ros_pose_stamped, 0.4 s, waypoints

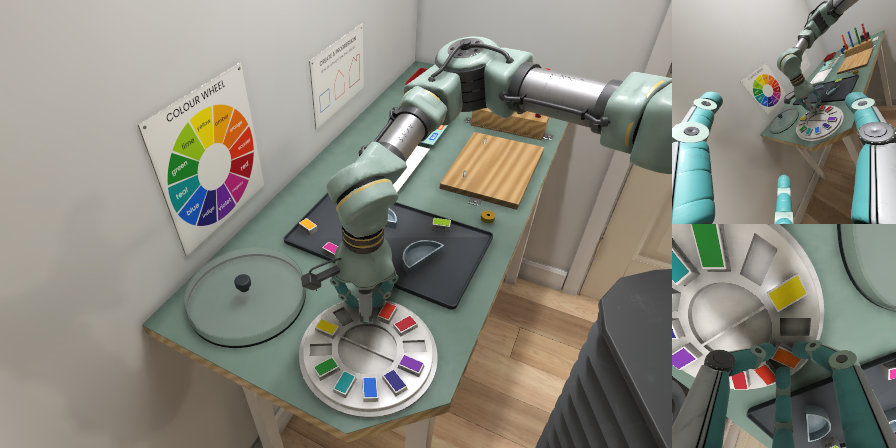R 462 -283 833, 0 -2 -100, 0 -100 2, 25, tips 0 -21 146, 18 9 146, -19 10 146. L 425 107 1051, 23 -97 -7, -97 -22 -4, 142, tips 0 82 147, 71 -41 147, -71 -41 147. Base. Camera 476 229 1460, 4 -75 -66, -100 0 -6
right_pose: {position: {x: 0.4622, y: -0.2831, z: 0.8331}, orientation: {x: 1.000, y: 0.001, z: 0.000, w: 0.008}}
right_gripper: {position: 0.0251}
right_thumb: {thumb_x: 0.0000, thumb_y: -0.0205, thumb_z: 0.1457}
right_index: {index_x: 0.0179, index_y: 0.0092, index_z: 0.1462}
right_middle: {middle_x: -0.0188, middle_y: 0.0096, middle_z: 0.1460}
left_pose: {position: {x: 0.4249, y: 0.1071, z: 1.0506}, orientation: {x: 0.564, y: -0.466, z: 0.542, w: 0.413}}
left_gripper: {position: 0.1421}
left_thumb: {thumb_x: 0.0000, thumb_y: 0.0820, thumb_z: 0.1466}
left_index: {index_x: 0.0711, index_y: -0.0410, index_z: 0.1465}
left_middle: {middle_x: -0.0711, middle_y: -0.0411, middle_z: 0.1465}
base: {forward: 0.0000, left: 0.0000, turn_left: 0.000}

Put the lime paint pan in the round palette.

right_pose: {position: {x: 0.4427, y: -0.3070, z: 0.8655}, orientation: {x: 0.997, y: 0.074, z: 0.000, w: 0.007}}
right_gripper: {position: 0.0357}
right_thumb: {thumb_x: 0.0000, thumb_y: -0.0261, thumb_z: 0.1461}
right_index: {index_x: 0.0230, index_y: 0.0126, index_z: 0.1462}
right_middle: {middle_x: -0.0229, middle_y: 0.0127, middle_z: 0.1461}
left_pose: {position: {x: 0.4249, y: 0.1071, z: 1.0505}, orientation: {x: 0.565, y: -0.466, z: 0.541, w: 0.413}}
base: {forward: -0.0001, left: 0.0001, turn_left: 0.000}
